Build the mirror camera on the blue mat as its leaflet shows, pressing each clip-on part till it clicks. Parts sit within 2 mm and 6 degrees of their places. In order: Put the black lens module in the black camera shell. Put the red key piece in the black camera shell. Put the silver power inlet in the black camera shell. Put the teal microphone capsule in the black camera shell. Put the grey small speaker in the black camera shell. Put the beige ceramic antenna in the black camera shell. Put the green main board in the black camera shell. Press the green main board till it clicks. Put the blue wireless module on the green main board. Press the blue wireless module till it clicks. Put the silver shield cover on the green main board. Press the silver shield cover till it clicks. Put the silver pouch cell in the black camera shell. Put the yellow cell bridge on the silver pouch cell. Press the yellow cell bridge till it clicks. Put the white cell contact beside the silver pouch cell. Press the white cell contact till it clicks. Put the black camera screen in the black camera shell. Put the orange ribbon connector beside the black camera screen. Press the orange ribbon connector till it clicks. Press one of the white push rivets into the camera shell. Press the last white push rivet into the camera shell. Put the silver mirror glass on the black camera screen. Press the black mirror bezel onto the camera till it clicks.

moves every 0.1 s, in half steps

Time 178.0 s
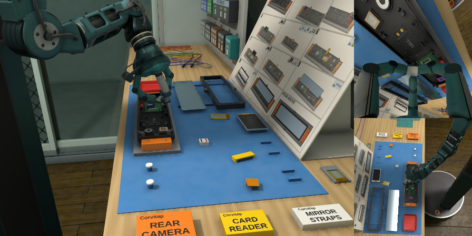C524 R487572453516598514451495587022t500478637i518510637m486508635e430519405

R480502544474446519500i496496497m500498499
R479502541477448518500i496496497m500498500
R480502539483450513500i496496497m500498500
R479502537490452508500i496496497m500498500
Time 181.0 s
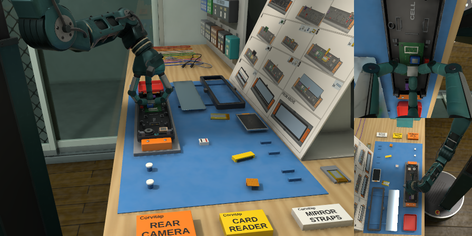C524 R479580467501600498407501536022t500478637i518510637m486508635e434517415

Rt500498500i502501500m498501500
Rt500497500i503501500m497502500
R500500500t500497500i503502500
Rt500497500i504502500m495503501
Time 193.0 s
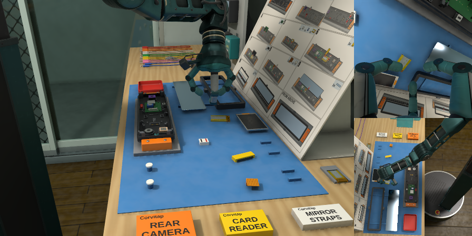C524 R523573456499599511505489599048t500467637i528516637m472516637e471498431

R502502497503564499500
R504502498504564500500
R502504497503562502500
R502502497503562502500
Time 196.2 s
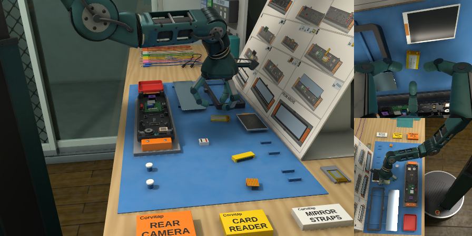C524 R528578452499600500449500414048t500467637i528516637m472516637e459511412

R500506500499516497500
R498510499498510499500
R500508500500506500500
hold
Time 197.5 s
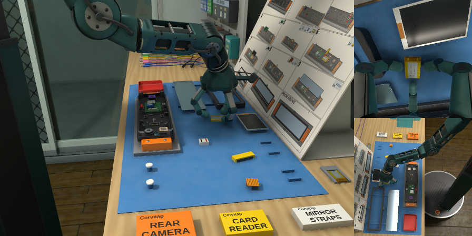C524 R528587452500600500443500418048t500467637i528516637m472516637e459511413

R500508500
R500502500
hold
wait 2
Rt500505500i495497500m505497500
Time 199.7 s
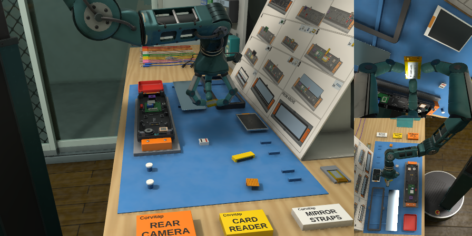C524 R522576451501600499507499400036t500472637i524514637m480512635e460511411

R482492496501438498500i492494495
R482492496501440494500
R480492494503440488500
R479492496506442480500
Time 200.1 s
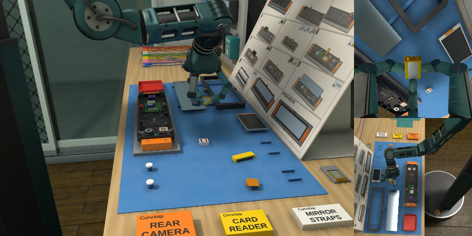C524 R518574450508600503551498414036t500472637i524514637m480512635e460511411

R479494496508446472500
R480494494507448467500
R480494494505450465500t500506497i493495496m503498498
R479494496502448463500t500505497i494495497m502499499
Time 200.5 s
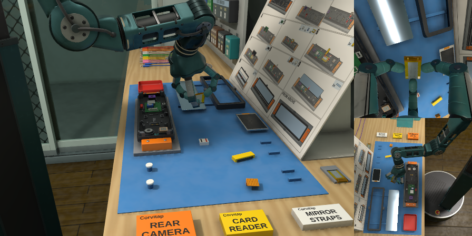C524 R514572450527595514576488436036t500472637i524514637m480512635e450515408

R480494494496448465500i494495497
R482494496491448469500i494495497
R480494497487448471500t500506497i494495496m503498498
R479494496484446473500i493494496
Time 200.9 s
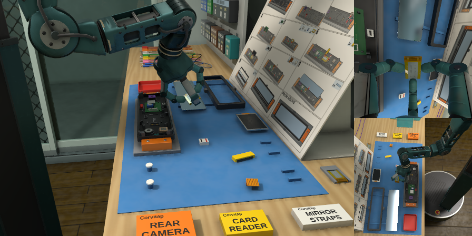C524 R509571449544587524589461477036t500472637i524514637m480512635e440518405

R480494494478446475500t500507496i492493495m504498497
R482494496477448476500i492493495
R480494497475448480500i492493495
R479494496471448482500i492493495m504498498
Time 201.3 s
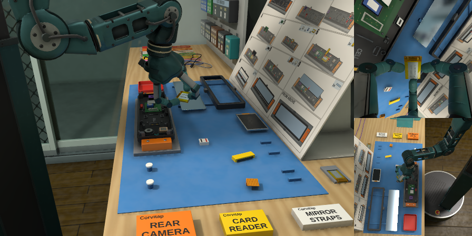C524 R505569448548583527582446522036t500472637i524514637m480512635e435518404

R479494496469446481500i492493495
R480494497471448482500i492493495
R480496494470448484500i492493495
R480496494470448484500i492493495
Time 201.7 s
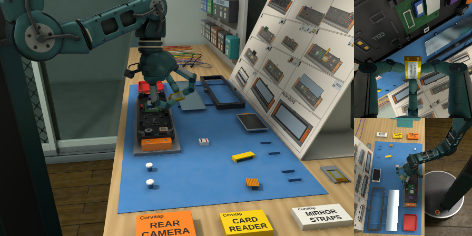C524 R501568447548583528557447563036t500472637i524514637m480512635e431519403

R480498497470448484500i492493495
R480500497470448484500i492493495
R480500497469448485500i492493495
R479502496470446488500i492493495
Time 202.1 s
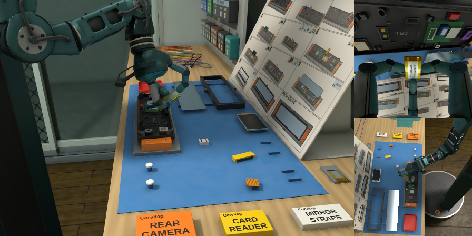C524 R496568446546585527520461590036t500472637i524514637m480512635e427519400

R482504496469446490500i492493495
R482504496468448494500i492493495
R482504498468448499500i492493495
R482504498467448503500i492493495
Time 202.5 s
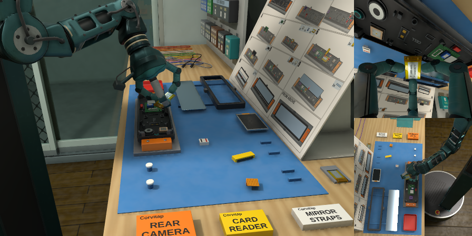C524 R493569446539589524485481597036t500472637i524514637m480512635e425519398

R483504497468448506500i492492495m503498499
R485506498467450512500i492492495
R487506499466452521500i492492495
R488506500467454527500i492492495
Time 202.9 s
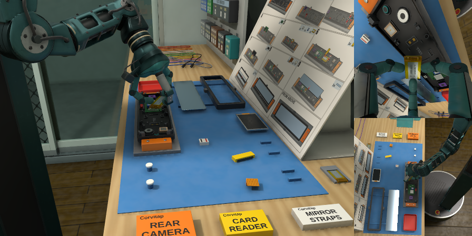C524 R488570445519598510446502584035t500472637i524514637m480512635e427519400

R488508500470454526500i492492494
R487508499476452523500i492492494
R487506499482452517500i492492495
R486506496488454511500i493492495
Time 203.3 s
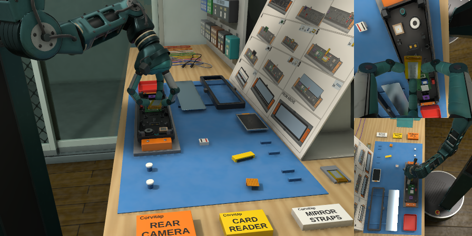C524 R485572444503600497419504558035t500472637i524514637m480512635e429519404

R486506496496460507500i493492495
R489512498498470503500i492492495
R494524499499480502500i493493495m501500499
R496528500500488500500t500505497i495494496m500501500
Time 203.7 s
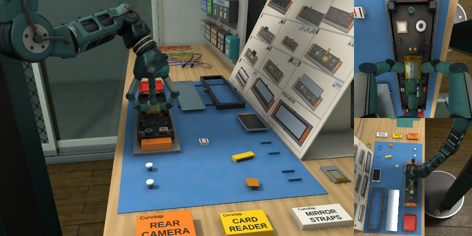C524 R483576444501600495408503540036t500472637i524514637m480512635e427519401

R500522500i495494496
R500514500t500506497i494493496
Ri493494496m503498498
Ri493494496
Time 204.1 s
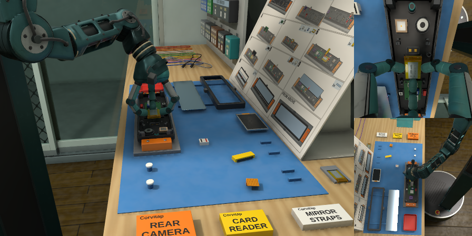C524 R483579444501600495408503539036t500472637i524514637m480512635e427519400

Ri494493496m501499499
Ri494493496
R500502500i494494496
R502506501i494494496
R502510501i494494496m501500500
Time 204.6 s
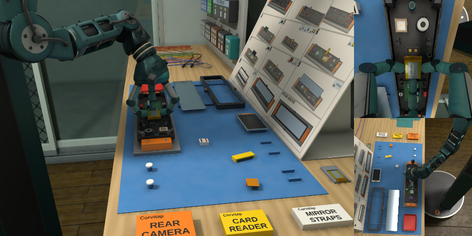C524 R483580444501600496408503539036t500472637i524514637m480512635e427519400

R502512501i494494496
R500512500i494494496
R500508500i494494496
R499504502i494493496
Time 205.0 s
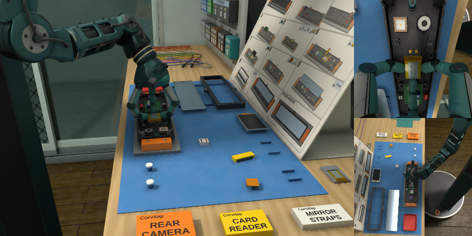C524 R483581444501600495408503539036t500473637i524514637m480512635e427519400

Ri494493496m502499499
R500502504i493493495m503498498
Rt500507497i492492495m504498498
Rt500507496i492492494
R499502502i492492494
Ri492492494
Rt500504498i496496497m502499499
Rt500500501i500500501m501500500
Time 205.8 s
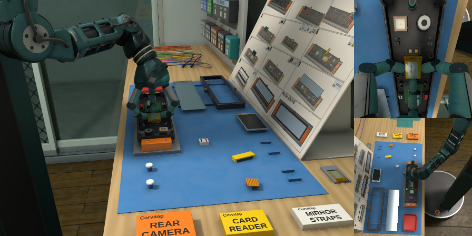C524 R483581444501600495408503539036t500472637i524514637m480512635e427519401

R499500502t500499500i501500500m499501500
Rt500498500i502501500m498501500
R499498502t500497500i503502500m497502500
R500494500t500496500m497502500
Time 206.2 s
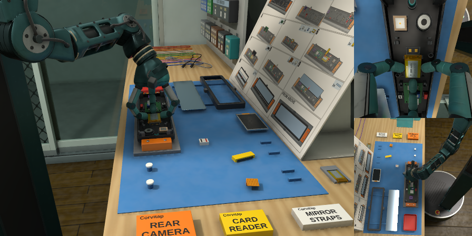C524 R483581444501600495408503539039t500471637i525515637m478512635e427519401

R500486500i503501500m496502500
R500478500i501501500m496502501
R500476500
R500476500t500501500m498501501
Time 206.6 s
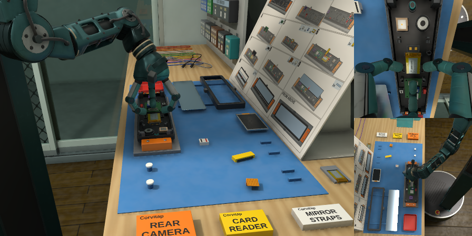C524 R483577444501600496408503539046t500468637i527516637m474515636e427519400

R500480500t500501500
R500488500
R500494500
hold
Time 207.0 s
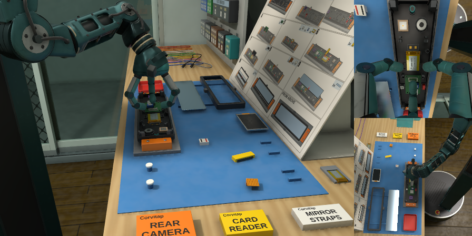C524 R483574444501600496408503539046t500469637i527516637m473515636e427519400

hold
hold
R506498494500502500500t500504500i495497500m504498500
R515496488t500509500
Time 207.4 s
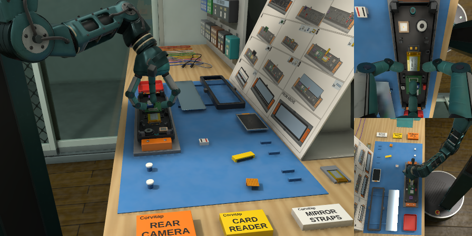C524 R483574444501600496408503540044t500470637i527515637m474515636e427519401

R526496476500504500500t500506500m504498500
R537498467500506500500t500504500i495497499m504498500
R549500455502508501500t500498500i498499499m501499500
R557500446502508501500t500501498i496498497m504498498
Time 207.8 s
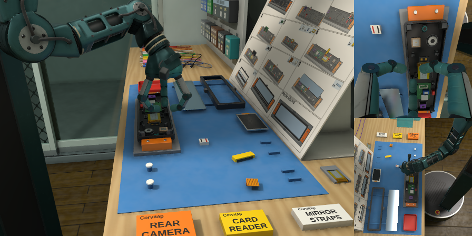C524 R491573437500600496410502544032t500476637i521512636m479512636e428519401

R566500440500510500500t500499500i499500500m500500501
R571502436500510500500t500501499i497498499m503498499
R573504432500510500500t500501501i500500502m501500501
R573506432500512500500t500501500i499499500m502499499
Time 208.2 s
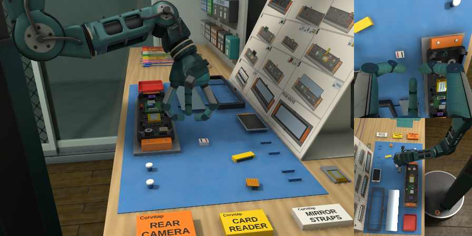C524 R508574421499600497414500551028t500477636i519511636m481511636e433519403

R571508436500512500500t500504499i496498498m505497498
R570510437500510500500t500501500i501500500m500500501
R564510443500508500500
R555510450500508500500t500499501
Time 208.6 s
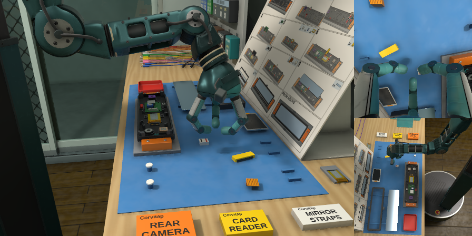C524 R523576407497600498418499558027t500478636i519511636m482511636e444517404

R546508456500508500500
R539508463500506500500
R532506471498504499500
R525506478498504499500
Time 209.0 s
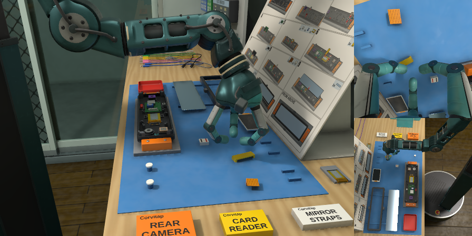C524 R531578400496600498421498561028t500478636i519511636m481511637e453514403

R517504485
R511502490
R505502496
hold
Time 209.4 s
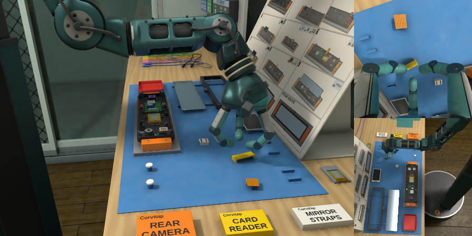C524 R533579398497600498421498562028t500478636i519511636m481511637e456513402

hold
R500506500
R498514499500502500500
R498522499
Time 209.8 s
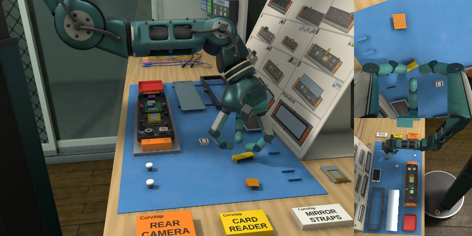C524 R533581398497600498422498562028t500478636i519511636m481511637e456513402

R497528498
R498526499
R498522499
R500516500
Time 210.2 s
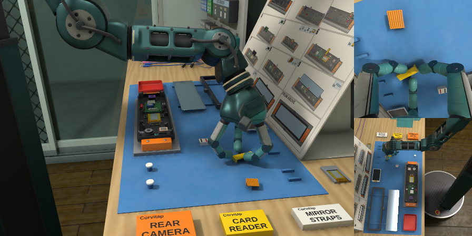C524 R533586398497600498422498563028t500478636i519511636m481511637e457513402

R500510500
R500504500
hold
hold
hold
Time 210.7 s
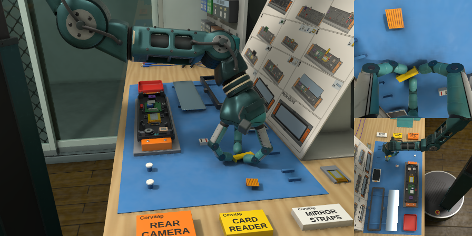C524 R533587398497600498422499562028t500478636i519511636m481511637e457513402

Rt500506500i496498501m505497500
hold
Ri496498500
Rt500504500i495497500m503498500
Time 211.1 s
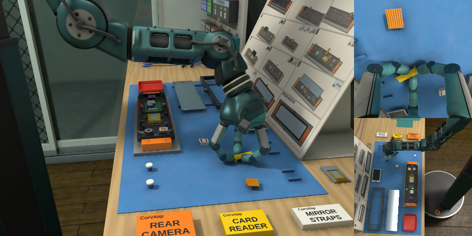C524 R533587398497600498422499563018t500483636i516509637m485509637e457513402

Rt500500499i497499498m503498498
Rt500501498i497498497m505497496
R500496500
R500486500t500504498i497498498
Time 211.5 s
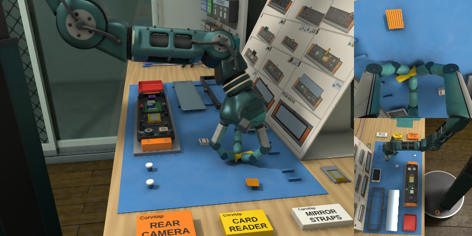C524 R533586398497600498422498563016t500483636i514508635m486508636e457513402

R500472500i497498499m504497498
R499456502
R484454514500502500500
R459464536502506501500
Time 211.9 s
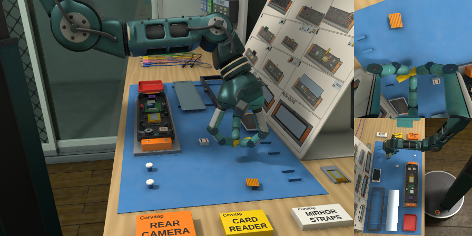C524 R530578400497600499423499564015t500483636i514508636m486508636e454514402

R438476553502508501500
R428482563499510502500m504497497
R424486568499510502500m504497497
R424488568501510503500m504497497
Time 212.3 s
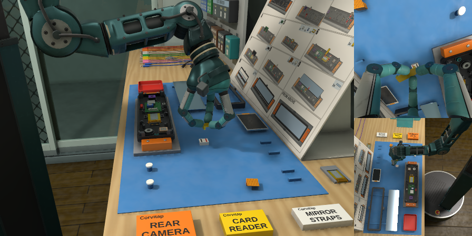C524 R514574414497600499428499569015t500483636i514508636m486508636e442517404

R423490567501510503500m504497497
R423492567501512503500m504497497
R423496567501512503500
R425500567501510503500
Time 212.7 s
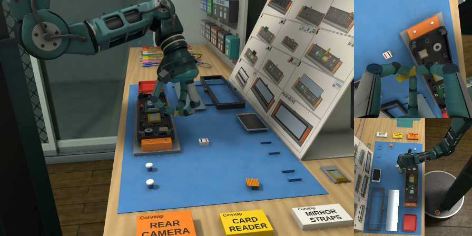C524 R497572429496600499434498575015t500483636i514508636m486508636e434518405

R430500563501510503500
R435500559501510503500
R444502552501508503500
R451504545501506503500i498498499m504496498
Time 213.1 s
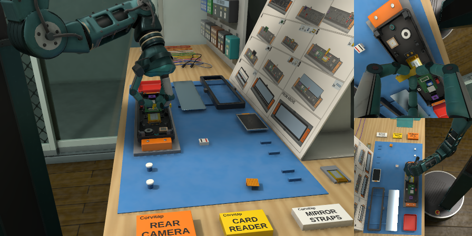C524 R484572441496600499439498579015t500483636i514508636m486508636e432519406

R464510534501504503500i498498499m504496498
R477522521i498498499m504496498
R489526510502502501500i498498499m504496497
R498520503i498498499m504496497
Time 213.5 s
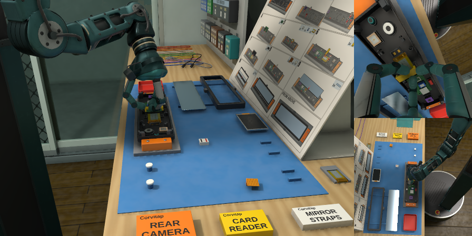C524 R479577445495600499440498580015t500483636i513508636m487508637e432518407

R500510500i498498499m504496497
R500504500i498498498m504496496
Ri498498498m504496496
Ri498498499m504496497
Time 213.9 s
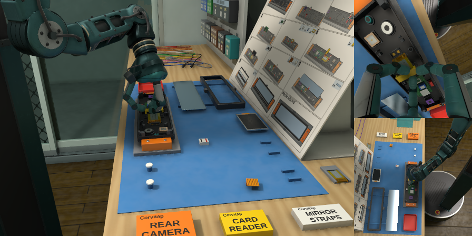C524 R479578445495600500440497580015t500483636i513508636m487508637e432518407

Ri498498499m504496497
R500502500i498498499m504496497
R498506499500502500500i498498499m504496497
R497510501500504500500i498497499m504496497
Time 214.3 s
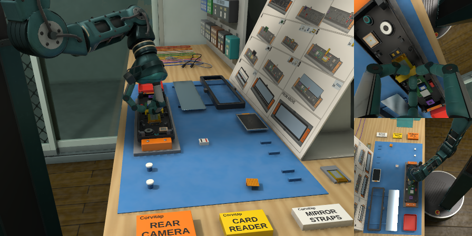C524 R479578445495600500441497581015t500483636i513508636m487508637e432518407

R497514501i499497499m504496497
R499514502i499497498m504496497
R500510500i499497498m504496497
R498504499i499497498m504496496
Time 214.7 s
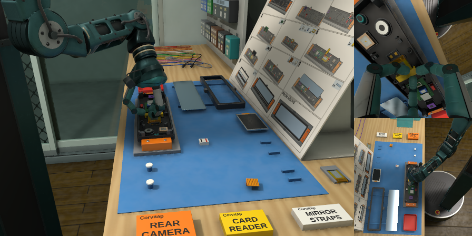C524 R479581445495600500442497581015t500483636i514508636m487508637e432518407

Ri499497499m504496497
Rt500504497i499498499m504496497
Ri499498499m504496497
Ri499498499m504496497
